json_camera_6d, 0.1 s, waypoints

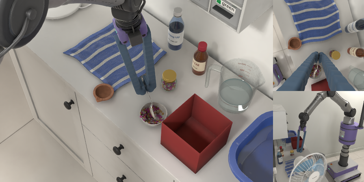R 24 -20 1397, 14 52 84, 93 -35 6, 0. Camera 1191, -1 -59 -81
{"arm": {"position": [0.024, -0.020, 1.397], "rotation": [-0.326, -0.779, 0.536, 0.934, -0.352, 0.057], "gripper": 0.000}}

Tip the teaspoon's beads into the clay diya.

{"arm": {"position": [0.024, -0.020, 1.397], "rotation": [-0.346, -0.771, 0.535, 0.927, -0.367, 0.070], "gripper": 0.000}}
